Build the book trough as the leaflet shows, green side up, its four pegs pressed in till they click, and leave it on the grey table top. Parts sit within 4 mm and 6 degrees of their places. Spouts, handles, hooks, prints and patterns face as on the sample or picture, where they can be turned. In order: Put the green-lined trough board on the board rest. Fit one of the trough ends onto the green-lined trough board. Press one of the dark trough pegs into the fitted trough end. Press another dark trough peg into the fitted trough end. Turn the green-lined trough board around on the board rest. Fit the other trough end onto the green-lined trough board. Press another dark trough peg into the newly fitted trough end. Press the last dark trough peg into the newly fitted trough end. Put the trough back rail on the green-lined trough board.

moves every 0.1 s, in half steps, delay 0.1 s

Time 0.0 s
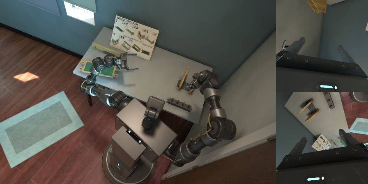C562 R614780418495590543436530430110e614720318 L526817479599507513488490599110e431862443

hold
R500494500 L500494500
R500480500e500482500 L500480500e500482500
R500464500e500464500 L500462500e500464500
R500450498e500452500 L500450498e500450502
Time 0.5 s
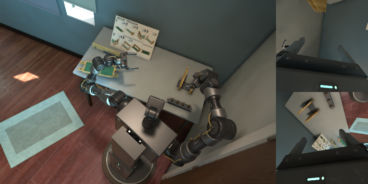C562 R614777418495590543436530430110e614719318 L526815479599507513488490599110e431861443

R500446498e498452500 L500446498e500448504
R500446498e498454500 L500446498e500448504
R500452500e500454500 L500452500e500452500
R500462500e502456500 L500464500e501462494
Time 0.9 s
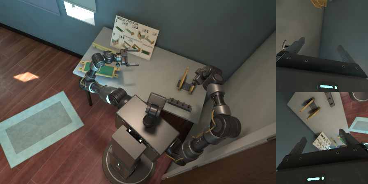C562 R614767418495590543436530430110e614710318 L526804479599507513488490599110e431850444

R500478500e504464502 L500478500e501474492
hold
hold
hold
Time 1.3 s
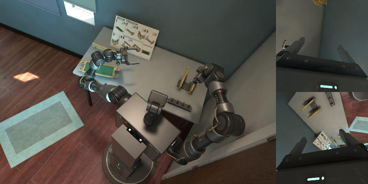C562 R614763418495590543436530430110e614703318 L526800479599507513488490599110e431845442

hold
hold
hold
B500500503
B500500509
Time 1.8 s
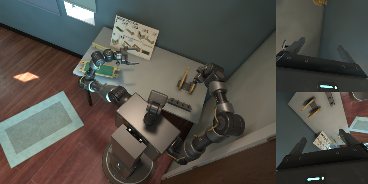C562 R614763418495590543436530430110e614703318 L526800479599507513488490599110e431845443

B500500516
B500500523
B500500529
L498500500 B500500534
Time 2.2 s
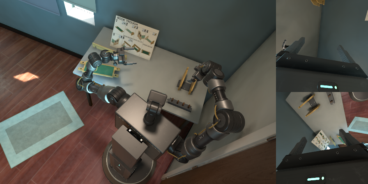C562 R610763422493590543440530426110e615703321 L519800479598507518483490598110e427845439

B500500539
R500500500 B500500545
L498498500 B500500551
R498498502 B500500556
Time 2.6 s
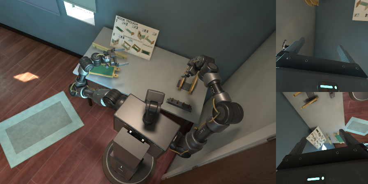C562 R599763431488590542449530420110e616703331 L502800477595507530471490595110e416845426

B500500561
B500500565
B500500569
L500500498 B500500573
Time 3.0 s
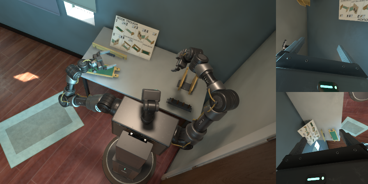C562 R580763443481590539464530412110e615703346 L476800469588507546455490588110e402845406

B500500576
R498500500 B500500580
B500500583
B500500585
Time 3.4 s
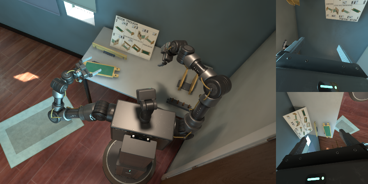C562 R554763451472590534485530406110e610703365 L448800454576507565436490576110e390845376

B500500585
B500500588
L500498498 B500500590
B500500589
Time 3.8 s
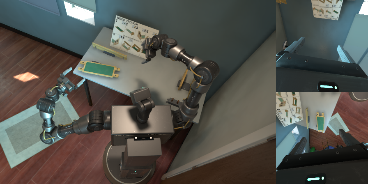C562 R525763454465590526509530405110e600703384 L421800430557507582419490558110e384845340

B500500590
L500500500 B500500589
B500500589
B500500588
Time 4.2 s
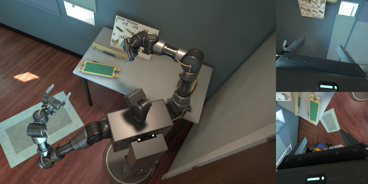C562 R494763449460590516533530410110e585703401 L400800399534507594407490535110e387845303

B500500585
B500500583
B500500581
B500500578
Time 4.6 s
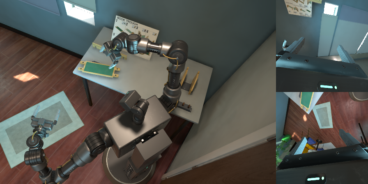C562 R467763437457590506554530421110e567703413 L388800365510507599401490511110e400845269

B500500575
B500500570
B500500566
B500500562
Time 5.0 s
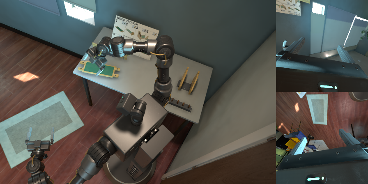C562 R447763421457590496569530434110e549703419 L385800334489507599401490490110e417845242

L502500502 B500500556
R502500502 B500500552
B500500547
L500498502 B500500541
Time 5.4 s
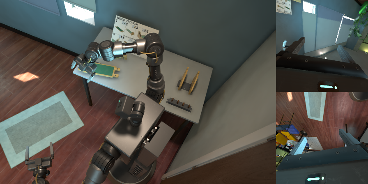C562 R434763407458590489579530446110e535703421 L387800311473507596404490474110e435845225

B500500535
R502500502 B500500530
B500500524
L500500502 B500500517
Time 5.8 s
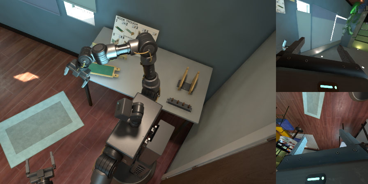C562 R428763397459590485584530455110e526703422 L390800297464507593407490464110e447845215

R502500502 L500500504 B500500511
hold
B505500501
B515500498
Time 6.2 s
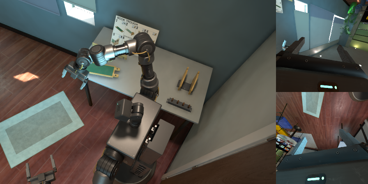C562 R426763395460590484585530457110e523703422 L391800294461507592408490462110e451845212

R498500502 B528500496
B539500495
B550500494
B558500493
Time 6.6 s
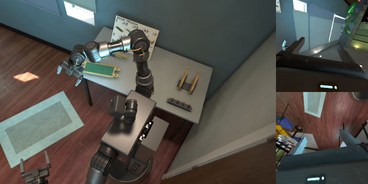C562 R416763401459590485584531456110e515703426 L380800301462507592408489463110e441845217

B563499492
B566499492
B569500493
B568500495
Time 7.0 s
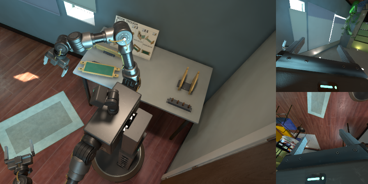C562 R394763416459590485583531454110e494703438 L355800317464507593407490465110e416845231

B564500493
B558499492
B551500494
B540500496
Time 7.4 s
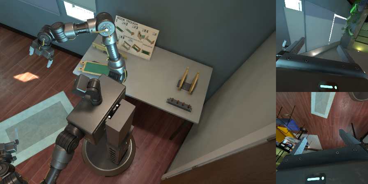C562 R372763431459590486583530452110e472703452 L331801333466507594406490467110e390845246

B529500498
B517500497
B506500498
B500500494
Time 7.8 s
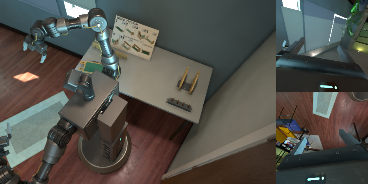C562 R363763437459590486582530452110e461703458 L321801339467507594406490467110e378845253

B499500488
B500500479
R497502506 B500500471
B500500463
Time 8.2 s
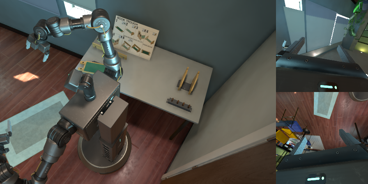C562 R367763441458590488580531449110e464703458 L321800344471507595405490471110e374845256

L502500504 B500500456
B500500449
B500500443
R502500502 B500500438
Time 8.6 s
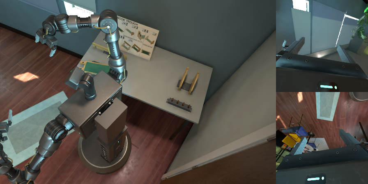C562 R377763453457590494572531438110e475703457 L319800364484507598402490484110e360845268

L498500502 B500500432
B500500426
L502498502 B500500422
B500500419
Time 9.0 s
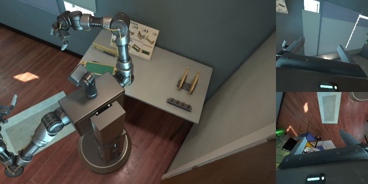C562 R395763469457590503559530425110e492703453 L320800393504507600401490504110e342845290

B500500417
R502500500 B500500415
B500500412
R502500500 B500500412
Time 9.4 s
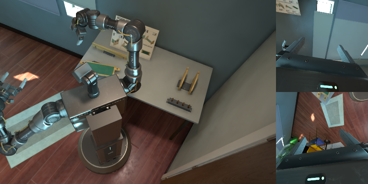C562 R421763483459590513539530413110e510703444 L330800427528507596405490528110e326845321

B500500413
B500500414
B500500414
B500500417
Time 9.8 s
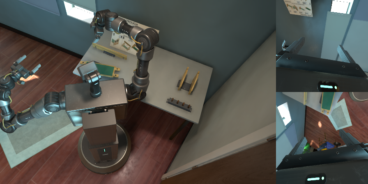C562 R450763490463590523516530406110e527703430 L348800459551507586415490551110e318845357

B500500421
B500500425
B500500430
B500500435
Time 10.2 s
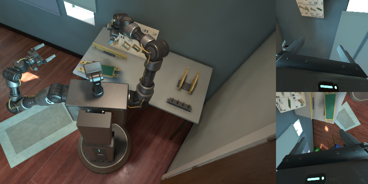C562 R477763489469590531494530405110e539703414 L370800482569507572428490569110e318845390

R498500500 B500500441
B500500447
L498500498 B500500454
B500500462
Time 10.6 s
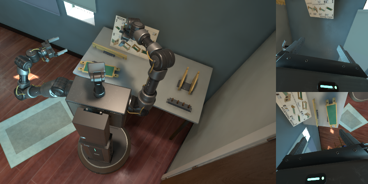C562 R496763485475590535478530407110e545703400 L390800496580507560441490580110e324845416

B500500469
L498500500 B500500476
R498500500 B500500484
L496500500 B500500492
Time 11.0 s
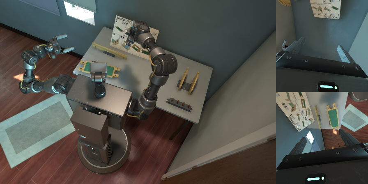C562 R506763482478590537471530409110e547703392 L401800502585507553448490585110e329845428

hold
R498498500
hold
R500500500
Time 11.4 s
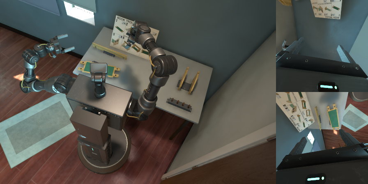C562 R506763482478590538470530410110e548703390 L401800502585507552449490585110e330845430

hold
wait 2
R506504501498504504460 L504500502496500500500
R512510503495508508460e529510513 L509502505492498499500
R526520505490514515460e553520526 L521504512486496498500
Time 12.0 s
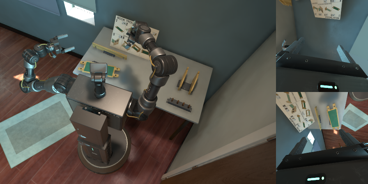C562 R507763482478590537468529410103e548703391 L402800502585508552449491585110e330844430

R535528508485518523460e573530532 L528504517480496496500
R543532511483522528460e586540538 L534506520474496495500
R543534511483524528469e590550540 L536506520472494495500
R541534511483526528500e592558540 L534506520472494495500
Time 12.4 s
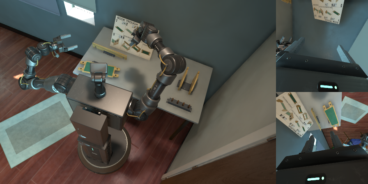C562 R514769484468589532453514413046e561709397 L407802506584513553446505584110e328840434

R539532510483526528500e581556533 L532506518474494495500
R541532511481526528500 L532506520474494497500
R541532511481524528500 L534506520474496495500
R543534511483524528500 L534506520474496495500
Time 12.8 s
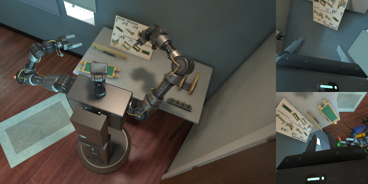C562 R522775486456586527437493422036e577719403 L414803510582520553443522579110e326832440

R541532511483526528500 L534506518474496495500
R541532511483526528500 L534506518472494495500
R541530511483526528500 L534506518472494495500
R541532513483524528500 L534506518474494495500
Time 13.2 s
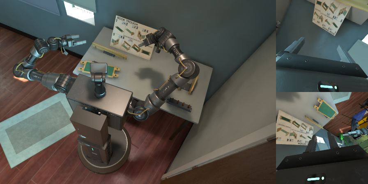C562 R530782488445579526429471437036e589730405 L421804514581527552442539572110e324821446

R541532513481524528500 L532506518474494497500
R541530513483524526500 L530506517474496495500e506448533
R539528512483524526500 L528504519476496495500e521488545
R539528512483524526500 L532504518476496495500
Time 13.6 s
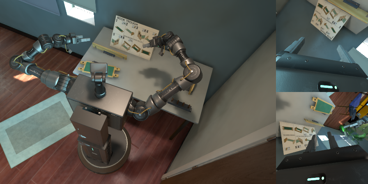C562 R538788491435571527427450454036e599741406 L427805518581533549441553561110e323807451

R541530513483524528500 L534506518474494497500
R543530513483524528500 L536506518472494495500
R545532513483524528500 L536506518472494495500
R545530513483524528500 L534506516474496497500
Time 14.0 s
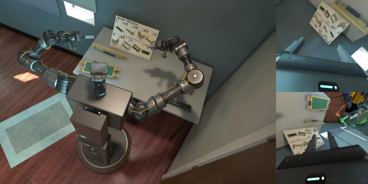C562 R546794494427561530432432474036e607753405 L434807522580539546441565548110e331811464

R543530515483526528500 L532504516474496497500
R543530515483526528500 L532504518474494495500
R543530515483526528500 L534506518474494495500
R543530513483526528500 L534506518474494495500
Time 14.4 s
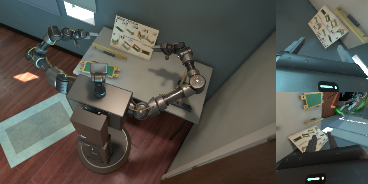C562 R555800497422550536444417494036e613764403 L441808525580544541442574534110e341813474

R543530511483526526500 L534506518474494497500e540492537
R543530509483526526500 L534506518472494497500e535486532
R542528507483526526500 L534504516474496495500e531484528
R540528504483528526500 L530506515474494495500e526482523
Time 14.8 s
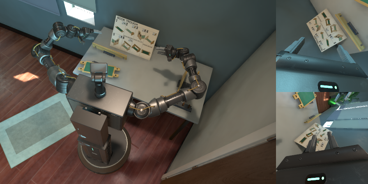C562 R564806499420541545461409514036e617775399 L448809529580549535443580517110e349812482

R540528504485528525500 L529508513474494495500e526486521
R538528500485528525500 L525510513474494497500e522484519
R538526500483528524500 L521512510474494497500e517484514
R537528496483530524500 L513514509476492497500e515490512
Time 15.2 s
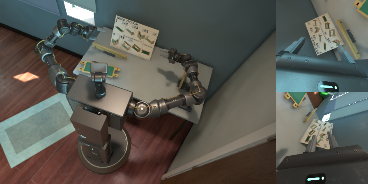C562 R572812500424533556482406530036e621783394 L453811532580552529445584500110e354809486

R537526496485532525500 L509516505476490499500e515498510
R535528492485532523500 L504522502476490499500e509494507
R537524492485532523500 L500522502476490499500e500488502
R536528488483532522500 L494526499476488501500e496488500
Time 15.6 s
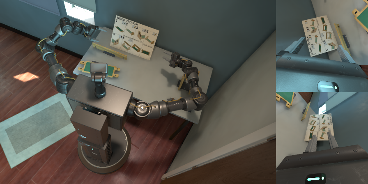C562 R579818499432528568505409542036e623790386 L455814533579556525447583482110e357807488

R534526486484532520500 L490528497476488501500e498496500
R532526483486532521500 L485532494477488504500e492500495
R532526481486532521500 L481536492477488504500e491506493
R530528479484532518500 L475536489477486504500
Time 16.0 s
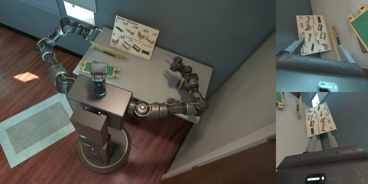C562 R586823496445527579528417548036e624793378 L453820532576561522448578464110e355806488

R530526479484532518500 L471538487477486504500
R532528479484534518500 L463542486479486506500e470494481
R534526480484534520500 L460546481479486508500e466488478
R533526477484534520500 L456546481479484508500e470498479
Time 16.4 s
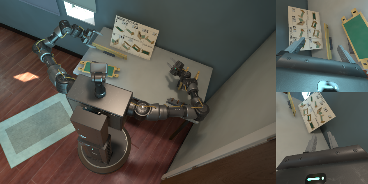C562 R593828492460530587549427548036e625795370 L447829530572566519450569448110e352807485

R533528477484532520500 L456546479479484508500e474506479
R531530477484532518500 L456548479479484508500e476508479
R533530477484534518500 L454550481479484508500e476506479
R531530477484534518500 L454550479477484508500e476504479
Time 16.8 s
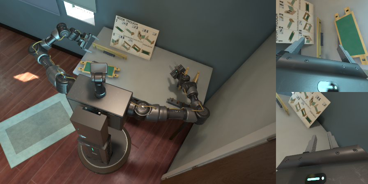C562 R599834488476536590569441542036e625796365 L438838526567572517454558433110e346807480

R533528475484534520500 L454548479477484508500
R533528475484532520500 L456546479479486508500
R533528475484534520500 L454548479479486508500
R533530475484534518500 L454550479479484508500
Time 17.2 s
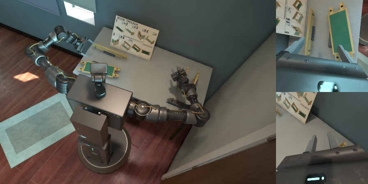C562 R606840483492544589585456530036e625796361 L429848521562578512459545421110e341808476

R533530475484534518500 L454550479479484508500
R531530475484532518500 L456548479479484510500
R531530475484532520500 L454546479479484510500
R531528475484532520500 L456546477479486508500
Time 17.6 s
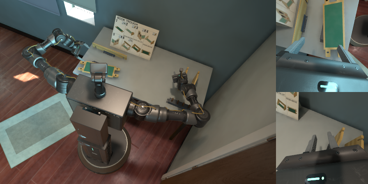C562 R612846478505554584594470513036e625796360 L420858517556583507467530411110e337809472

R531530473484534520500e501490510 L454548477477486508500
R529530473484534518500 L454548479479484508500
R529530473484534518500 L454548479479484508500
R529530473484534518500 L456546477479484508500
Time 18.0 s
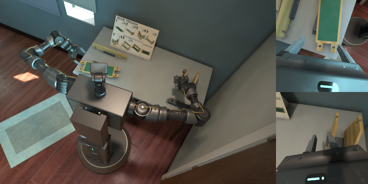C562 R618852473516564575598484493036e625794361 L411867512552586500475515404110e335809468

R529530473484534520500 L458542479479486508500
R527528473484532520500 L468534484485488506500
R527528473484530518500 L479524490489492505500
R521522478486524515500 L489512493
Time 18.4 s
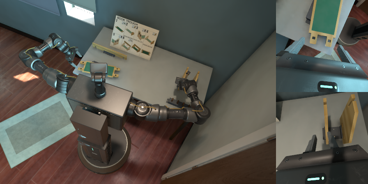C562 R624858468522574563596495472036e625794364 L404875509548587494484502401110e333810466

R514516485491518509500
R507508493
R504502496498504502500
hold
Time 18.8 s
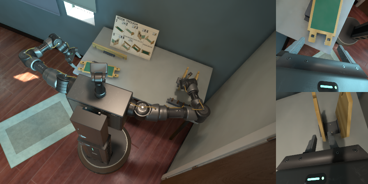C562 R627861465524579557593499462036e625793367 L403876508547588493485500401110e332810465

hold
hold
R501510508 L506510501
R506524517 L510522501
R513546532500498500500 L518540502
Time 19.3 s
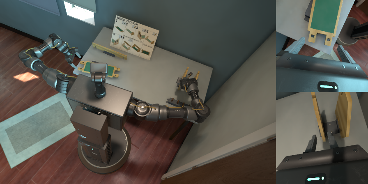C562 R627861465524579556592499462036e625793367 L403876508547588493485500401110e333810466

R517560544502498500500 L524550505
R519564546e497518548 L526550503
R517560544 L524542501
R514546534 L521532496500500500500
